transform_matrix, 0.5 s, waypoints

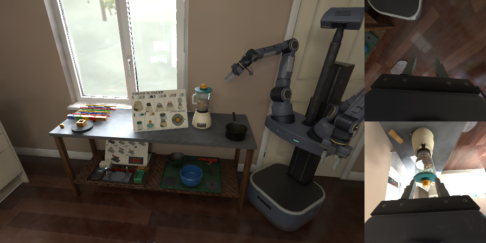R 380 -424 378, 57 -36 -74, 54 84 0, 50. L 334 323 147, 3 0 -100, -9 100 0, 46. Base. Camera 1348 659 811, -43 -77 -48, -87 49 0
right matrix: -0.623 0.539 0.567 0.380 0.399 0.842 -0.363 -0.424 -0.673 0.000 -0.740 0.378; gripper: 0.050
left matrix: -0.995 -0.095 0.029 0.334 -0.095 0.995 0.003 0.323 -0.029 0.001 -1.000 0.147; gripper: 0.046
base: 0.000 0.000 0.000

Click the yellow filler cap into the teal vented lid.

right matrix: -0.627 0.539 0.562 0.371 0.402 0.842 -0.360 -0.416 -0.668 0.000 -0.745 0.377
left matrix: -0.995 -0.095 0.029 0.334 -0.095 0.995 0.003 0.323 -0.029 0.000 -1.000 0.147
